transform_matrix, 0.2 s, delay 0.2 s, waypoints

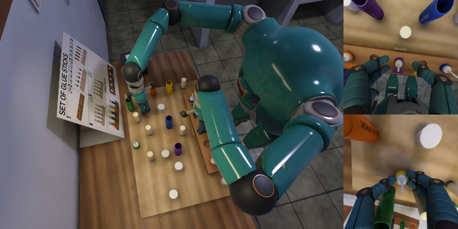R 590 -86 32, 0 1 -100, -34 94 1, 22, tips 0 -19 145, 12 19 146, -12 20 146. L 373 75 93, 1 0 -100, 10 -100 0, 49, tips 0 34 146, 12 -33 147, -12 -32 147. Base. Camera 545 392 780, -9 -48 -87, -98 22 -1
right matrix: -0.940 -0.342 0.001 0.590 -0.342 0.940 0.011 -0.086 -0.005 0.010 -1.000 0.032; gripper: 0.022; thumb: 0.000 -0.019 0.145; index: 0.012 0.019 0.146; middle: -0.012 0.020 0.146
left matrix: 0.995 0.098 0.008 0.373 0.098 -0.995 -0.002 0.075 0.008 0.003 -1.000 0.093; gripper: 0.049; thumb: 0.000 0.034 0.146; index: 0.012 -0.033 0.147; middle: -0.012 -0.032 0.147
base: 0.000 0.000 0.000

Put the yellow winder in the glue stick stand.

right matrix: -0.942 -0.336 -0.006 0.591 -0.336 0.942 0.013 -0.086 0.001 0.014 -1.000 0.032; gripper: 0.008; thumb: 0.000 -0.011 0.142; index: 0.012 0.011 0.144; middle: -0.012 0.014 0.144
left matrix: 0.974 0.228 0.008 0.429 0.228 -0.974 -0.001 0.078 0.008 0.003 -1.000 0.111; thumb: 0.000 0.033 0.146; middle: -0.012 -0.033 0.146
base: 0.000 -0.001 0.000
